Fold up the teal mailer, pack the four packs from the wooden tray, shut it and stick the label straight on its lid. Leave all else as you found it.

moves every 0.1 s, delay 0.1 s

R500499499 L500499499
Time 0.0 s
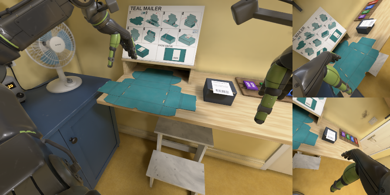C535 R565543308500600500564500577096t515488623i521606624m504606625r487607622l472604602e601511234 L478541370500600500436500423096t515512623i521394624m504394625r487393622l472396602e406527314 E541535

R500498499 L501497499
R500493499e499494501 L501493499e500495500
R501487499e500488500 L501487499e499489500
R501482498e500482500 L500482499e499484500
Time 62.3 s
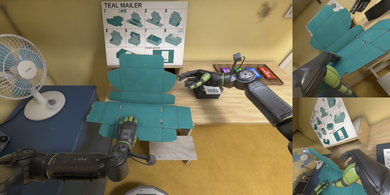C549 R545600364407522471476523594086t515496625i523598626m505596626r488554605l473559606e611587281 L485639322502590543496543410096t515513623i521394624m504392625r487393621l472396602e405608273 E500549

Rl501497471
Lm499506501
Rr500500498l500500496 Li500501500
Rr500500499l500500498
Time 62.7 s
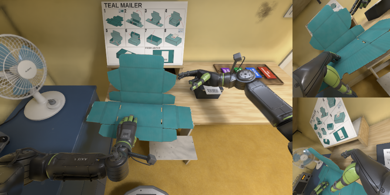C549 R545600364407522471476523594096t515488623i524606624m506606625r490540568l479539561e611587281 L485639322502590543496543410096t515513623i521394624m504392625r487393621l472396602e405608273 E500549

Rr500500499
hold
Lm499506502
Li500501501
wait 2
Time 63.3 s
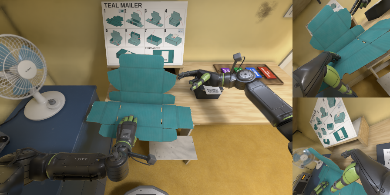C549 R545600364407522471476523594096t515487623i524606624m506606625r490540566l479539560e611587281 L485639322502590543496543410096t515513623i521394624m504393625r487393621l472396602e405608273 E500549

Lm499507501
hold
hold
hold
hold
Lm498507501
Li501500500
hold
hold
hold
Lm499507501
hold
hold
Li499500500
hold
hold
hold
hold
hold
hold
hold
hold
hold
hold
Lm499508501
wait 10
Lm499508502
hold
hold
R499503506503501493500t500504501i500495501m500496500 L498499500491500501500t500493502i500505502m500509501r500504500l500502501
R499506513505502486500t500512501i500484501m500487500 L498494501483501501500t500482502i500515501m500514500r500512500l500509505
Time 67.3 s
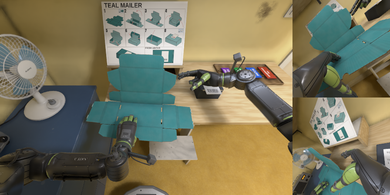C549 R545600364407522471476523594096t515487623i524606624m506606625r490540566l479539560e611587281 L485639322502590543495544410096t515513623i521394624m504393626r487393621l472396602e405608273 E500549

R499507516506503484500m500487500 L499494502481501501500m500512500r500512500l500508504
R499508515507503484500t501513500i500488500m500487500 L499495502482501502500t499493500i500512500m500512500r500512500l501507503
R498509514507502483500t500512500i500488500m500488500e499487510 L499496502484500502500t499503500i500514500m500513500r500512500l501511503e505490516
R497510514506502483500t500513500i500488500m500488500 L499497503486500501500i500516501m500514501r500512500l500513502
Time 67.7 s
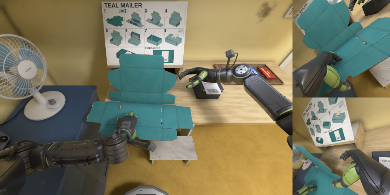C549 R545605370414545477484519597075t515501624i523589625m506592625r490540566l479539560e610583284 L485635322501598522493522403087t516502624i521404624m504397624r487407621l473406607e406604279 E500549

R497512514506503484500t500513500i500488500m500488500 L499499504487500501500i500516501m500514501r500512500l499511500
R495513512506503486500t500512500i500495500m500488500 L500500503487500502500i500515501m500513501r500511500
R493515509505502489500t500509500i500495500m500495500 L500501502488500502500m500513501r500505500
R491516505503501492500t500502500i500496500m500495500 L499502502488500501500i500512500m500513500r500504500l500503500
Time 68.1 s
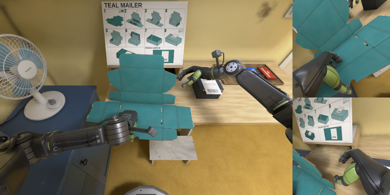C549 R545611377426566485491513599045t515516624i523575625m506576625r490540566l479539560e609579289 L485632324500600506493506400087t515512622i521413625m504407625r487422622l473421609e408600284 E500549

R489518501501501495500t500502500 L499503503489500501500i500511500m500512500
R488518498t501504499i500497499m500496499r500500499 L499503503490500501500i500509500m500512500
R488518496t500502500i501500500m500499500r499500500 L499503502490500501500i500505500m500505500
R487516496t500505500i500497500m500497500r500500499l500500499 L499503501491500502500i500505499m500505500
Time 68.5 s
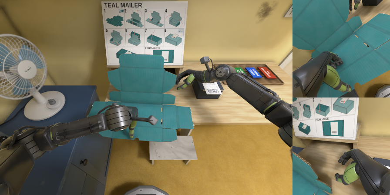C549 R541620378431572488493511599035t515521624i523571625m506571625r490540566l479539559e606581290 L485631325500600493493493401070t515506624i521421626m504421625r488426622l472424609e410599287 E500549

R488514496t500498501i500501501m500501501r500501500l500499500 L499504500492500502500t500492501m500501500
R490512496t500499500i500501500 L500504501493500501500t501479502i500509499m500504499
R492509497t500498500r500500501l500500501 L500504501495500501500t501467500i500515498m500506499
R494506497 L499504501496500501500t502469497i500516497m500508498
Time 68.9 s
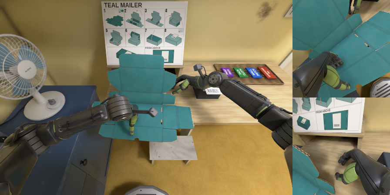C549 R536627377431572488494511599034t515522624i524571626m506571625r490541566l479539559e604585290 L485631327499599483493483402057t515497625i521425625m504425625r488426622l472424609e412597289 E500549

L499503502497500501500t501476495i500512497m500508499
L500501502497500501500t499505499i500490502m500495502
L500501502
L500501503498499500500t499512502i500488503
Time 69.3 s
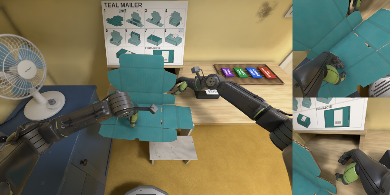C549 R535629376431572488493511599035t515522624i524572625m506572625r490540566l478539560e603586290 L485631328498598478493478403016t516468622i521439623m504434623r488427621l472424609e413597290 E500549

Li500490502m500492502
Li500490502m500493502
Li500489502m500492503
Li500488502
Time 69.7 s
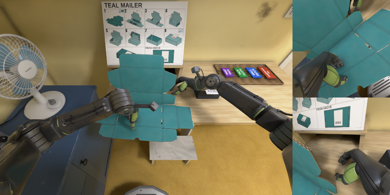C549 R535629377431572488493511599035t515522624i524572625m506572625r490540566l478539560e603586290 L485631329499597476494476403034t515480624i521432624m504429624r487426622l472424609e414597291 E500549

Li501487502m500492503
Li501487502
R499500500 Li501487502m500492503
Li501487501m500492502
Li500487501
L499506500499500501500i500487501m500492502
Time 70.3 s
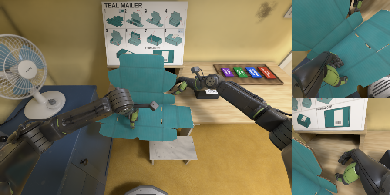C549 R535629377431572488493511599035t515522624i524572625m506572625r490540566l478539560e603586291 L485630329499597477493477403037t515480624i521428625m504427626r487426622l472424609e414597291 E500549

hold
L499503500
R500499499 L502495500m499493501
R499499498 L503490503
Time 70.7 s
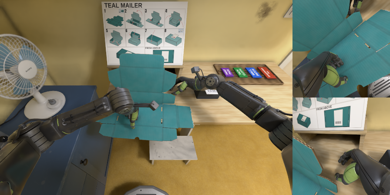C549 R535629377431572488493511599035t515522624i524572625m506572625r490540566l478539560e603586291 L486630329499597477493477403041t515480624i521423626m504424626r487426622l472424609e414596292 E500549

R499498497 L503492508i500500499m500502499
R499498496 L502498510i500508499m500506499
R499498496 L501508507i500509499
R498498494 L500514503i500507500m500504499
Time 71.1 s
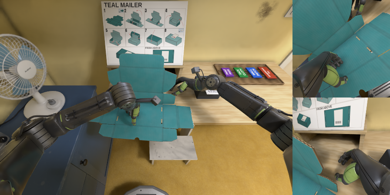C549 R535629376431572488494511599035t515522624i524572625m506572625r490540566l478539560e604585289 L487628332498597476494476403042t515480624i521422625m504424626r487426622l472424609e416595293 E500549

R498497489 L499510500
R498496483501500501500
R498494476501501501500e517495485
R496494472501503502500e519493483
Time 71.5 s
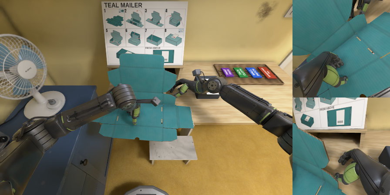C549 R534628370431571489494510599035t515522624i524572625m506572626r490540566l478539560e607585287 L487630334499597477494477403037t515480624i521428625m504427625r487426622l472424609e416596293 E500549

R492493473502504502500 Li500498501
R487494477502503502500 L498505496i500497501m500499501
R483495484503502503500 Li500496501
R480496490503502504500t500498501 Li500496501
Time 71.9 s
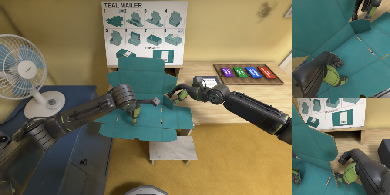C549 R531626360428570495499507600034t514523624i524572625m506572626r490540566l478539560e614583280 L487630334499597477494477403036t515480624i521429625m504427625r487426622l472424609e416596293 E500549

R480497495504501504500t501498501
R482498500504500504500 Li500495501m501499500
R484500502503500504500
R488501503t502500500 Li500494501m501498500
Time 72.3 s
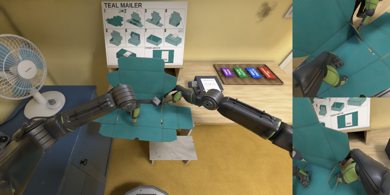C549 R523625359424565499500501600036t514521625i524572625m506572626r490540566l478539560e612587279 L487630334499597477494477403037t515480624i521429625m504427625r487426622l472424609e416596293 E500549

R493500502501500501500 Lm500498501
hold
Li500493501
Rt502501499
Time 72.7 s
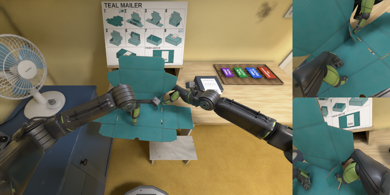C549 R521625360423564500500500600036t515521625i524572625m506572626r490540566l478539560e610589280 L487630334499597477494477403037t515480624i521429625m505427625r487426622l472424609e416596293 E500549

Lm499499501
Li501492501
R498500500t501500500
hold
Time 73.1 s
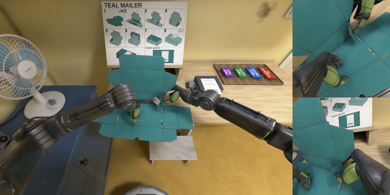C549 R521625360423564500500500600035t516522624i524572625m506572626r490540566l478539560e610589280 L487630334499597477493477403037t515480624i521428625m504427625r487426622l472424609e416596293 E500549

Li501492502
Li500491502
hold
Rt500498501i500498500m500497500
R497500499i500495500m500495500
R495501497t499499500m500495500 Li501490500
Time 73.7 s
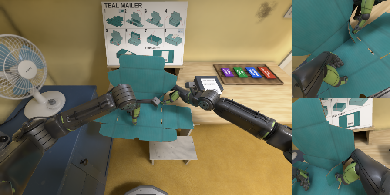C549 R521625360423564500500500600035t516522624i524572625m506571626r490540566l478539560e610589281 L487630334499597478493477403037t515480624i521428626m504427626r487426622l472424609e416596293 E500549

R494502496i500495500m500495500 Lm500499500
R494502497i500495500m500495500
R495501498500500500500i500495500m500495500 Li501490501
R496501499i499500500m500494500
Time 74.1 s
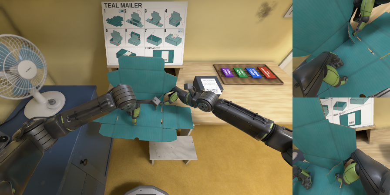C549 R519626359423564500500500600029t515521624i524565625m506564626r490540566l478539560e609591280 L487630334499597477493477403037t515480624i521428625m504427625r487426622l472424609e416596293 E500549

R496501499500500500500i500501500m500494500 Li501489501
R496501499t501502500i500498499m500499499
R497500500500500500500t502514498i499492498m500495497r500500498l500500498
R497500499t503525493i498487496m500490494r500500497l501500497
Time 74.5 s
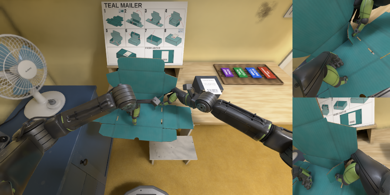C549 R518627359423563500500500600026t514521624i524564625m506559626r490540566l478539560e608592280 L487630334499597477494477403037t515480624i521428625m504426625r487426622l472424609e416596293 E500549

R497500500t503529490i498485495m499487493r500500497
R498500500500500500500t502520493i498487495m499488494r500500497l501501497 Li500488502m500499501
Rt500512496i498489496m499488495r500500497
Rt499505499i499493498m500492498r500500497l501500498
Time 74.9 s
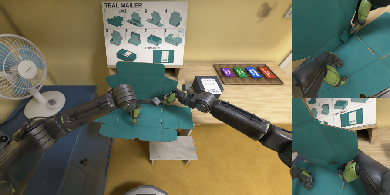C549 R517627359422563500500500600001t516539620i523555623m505553622r490540563l479539557e608592281 L487630334499597477493477403037t515480624i521428625m504426625r487426622l472424609e416596293 E500549

Rt500508498i499492498m500491497r500500497l500500498
Rt500512496i499492497m500491496l500500498
Rt501516493i499491496m500490494r500501497l500500498
Rm500490494l500501498
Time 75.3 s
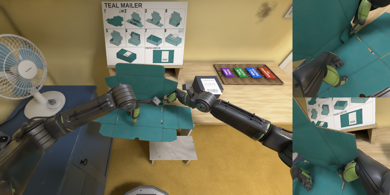C549 R518627360422563500500500600001t515537622i522553623m505552623r490540559l479540554e608592281 L487630334499597477493477403038t515480624i521427626m504426626r487426622l472424609e416596293 E500549

Rt501519493i498488496m499486494 Li501487501
Rt500519493r499501498l500501499 Lm501500500
Rl500501499
Rt499518493i498490496m497490495r500501499
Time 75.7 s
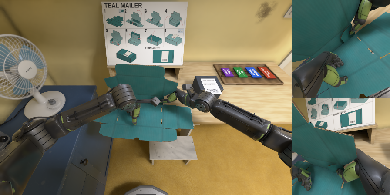C549 R518627360422563500500500600000t516536622i523552624m508551624r490541557l478541552e608592281 L487630334499597477493477403038t515480624i521427626m504426626r487426622l472424609e416596293 E500549

Rt498514495i499494497m497493496r500502499 Li500487500
Rt498510497i499495498m497494497r500501500 Lt500502500i500485500m499498500r500498500l500498500
R499501498t499505499i499498499m499497499 L498505497t500514500i500471498m499489500r500487500l500487500
R500501496500501500500t501500500i499500500m502500500r500499500 L498504495499501501500t500525500i500456494m499476500r500475500l500477496
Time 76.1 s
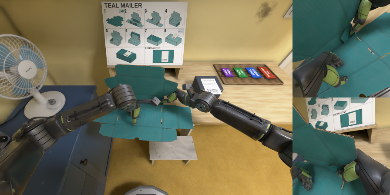C549 R518627360422563500500500600001t515536623i523552624m506551624r490543556l478542551e608592281 L487630334499597477493477403039t515481624i521427625m504426625r487425622l472423609e416596293 E500549

R501501495t501498500i500502500m502502500 L497504495498501501500t500526500i501450489m500463498r500472500l500477493
R501501496t500496500i500504500m501504499 L497505496t500518499i501456487m500467497l500487494
R502499498500500499500t499486501i501514501m502516500r500498502l500499501 L497507497496500501500t500510498i500478490m500471494r500491499l500493496
R504498498t499479501i501520500m500522499r500499506l501497503 L498506497496500501500i500506504m499470495
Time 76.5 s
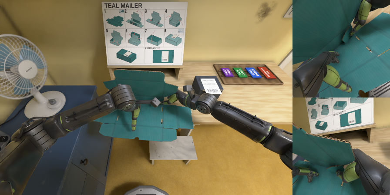C549 R518627358422563501501500600010t516532623i523556624m509557625r490542556l478542551e609592280 L487629332498597477492477403096t515509624i522376615m504405624r487395622l472398603e416596293 E500549

R507496498t499486501i501515500m498518499r500499506l501498505 L498506497496499501500i500517509m499470494
R508496499500500499500t500495500i500514499m497510500l500499503 L498506497495499501500i500516508m499475495
R509497500499500498500t500501500i500506500m498503501r500500502l500500502 L497506497i500510504m499478496
R511499500497500497500i500502500m499500501r500500502l500500502 L497506498495500500500m499479496
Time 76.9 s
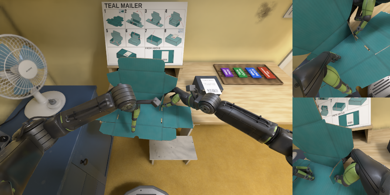C549 R522626358423564501501500600046t515516624i524577625m507577624r490540562l478539556e611591279 L487629331498597475493475403096t515512623i521395624m504392623r487393621l472395602e416596294 E500549

R511499501497500497500i500498501r500500502 L497506498494500500500m499482497
R512500503497500497500r500500502l500500502 L497506498
R518495492497500498500r500500502 L497507498495500501500m500486498
R524487475498500501500l500500502e525479477 L497507497494500501500m500488498
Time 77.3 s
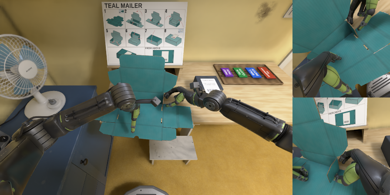C549 R528626357426567498501504600045t515517624i524577625m506577625r490540565l478539558e613587278 L487628330498596474492473404096t515512623i521398626m504387623r487393621l472395602e416596294 E500549

R525485462499501504500e530476466 L498507496m499489498
R520487457500501507500l501500501 L498507496494500501500m499492499e500499501
R515492454500501509500 L497506496493500501500m499494499
R512494453499501510500 L497506496m500497500
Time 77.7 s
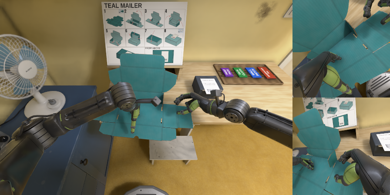C549 R538620341422562499503505600045t515517624i524577625m506577625r490540566l479539559e625578265 L487627329497596471493471405096t515512623i521398626m504384623r487393621l472395602e416595294 E500549

R508497459499501509500 L497506496494500500500m500500501
R504499469499501508500 L497506496494500500500m500503502
R502501475499501507500 Lm500505503
R501501477500501506500 L498506496m499508503
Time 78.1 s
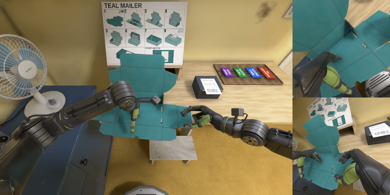C549 R542619324414551500504507600045t515517624i524577625m506577625r490540566l479539559e632569251 L486627328497595469492469405096t515512623i521398626m504382623r487393621l472395602e416595294 E500549

R501502477499501507500 L498506495494500501500m499509503
R501504478499501508500 L498506494m499511503
R501505480500501508500 Lm499514504
R501506480500501508500e500502486 L497506493m500516504
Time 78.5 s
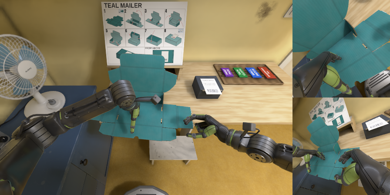C549 R543620315409542501505508600045t515517624i524577625m506577625r490540566l479539559e633567242 L486627328497595468492468406096t515512623i521398626m504382623r487393621l472395602e416594294 E500549

R501507480500502509500e500503487 L497505493494499500500m500517504
R500513479499503513500 Lm500516503
R499518481499503516500 L498505496494500501500m500513502
R498522483499503517500 L499504497494500501500
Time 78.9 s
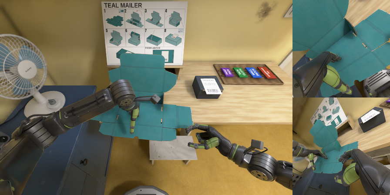C549 R543624307403525504507510599045t515517624i524577625m506577625r490540566l479539559e633569237 L486627327498594466493466406096t515512623i521398626m504397626r487393621l472395602e416594294 E500549

R496525487500503517500 L499503497495500501500
R493529489500503517500 L498503496496500500500m500502501
R486530492500502516500 L498503496496500500500m500500501
R472525499500501510500 Lm500499501
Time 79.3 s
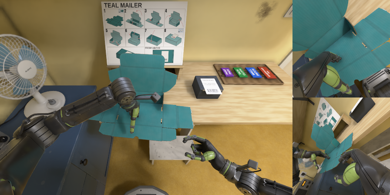C549 R541635301400499508508513599045t515517624i524577625m506577625r490540566l479539559e628584234 L486627327497593462493462408096t515512623i521398626m504400626r487393621l472395602e417594295 E500549

R459518505500501505500 Lm500498501
R453510506 Lm500497501
R450503506 Lm500496501
R450499506 Lm500495500
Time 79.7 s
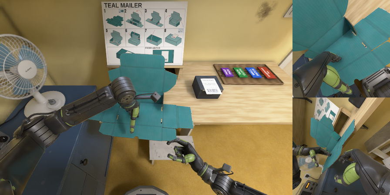C549 R523642303401491509508513599045t515517624i524577625m506577625r490540566l479539559e616603234 L486626327497592462493462408096t515512623i521398626m504399626r487393621l472395602e417594295 E500549

R457496505 L499504497m500494500
R476492503500500500500 Lm500493500
R493489500500500499500 Lm500492499
R499490498500501495500 L499504498m500491499
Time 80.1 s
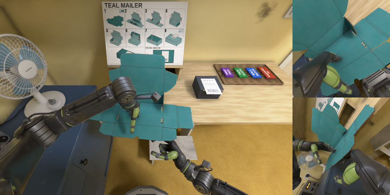C549 R509640305401491509508513599045t515517624i524577625m506577625r490540566l479539559e607613233 L487626327497592462493462408096t515512623i521398626m504399626r487393621l472395602e418594295 E500549

R499490498501502493500 Lm500490499
R499488498501502491500 Lm500489499
R498486498501502490500
R498485499502502488500 Lm500487498
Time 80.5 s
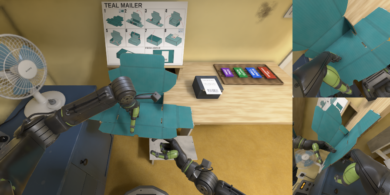C549 R509636304401503511511512599046t515517624i523578625m506577625r490540566l479539559e606613227 L486626327497592462493462408096t515512623i521398625m504399626r487393621l472395602e417594295 E500549

R498485500502502485500 Lm501486498
R499484502501502484500i502498500 Lm501484498
R499486503500502487500 Lm501483498
R499492503501501492500 Lm500486498
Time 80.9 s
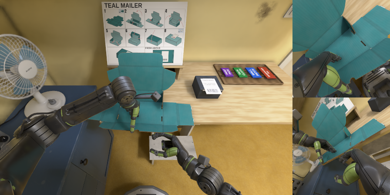C549 R508631305404522514516509598045t515517624i523576625m506577625r490540566l479539559e598615216 L486626327497593462493462408096t515512623i521398625m504390625r487393621l472395602e417594296 E500549

hold
Lm500493499
R500499500i499501500
Lm500494499
Lm500495500
Rm501501501
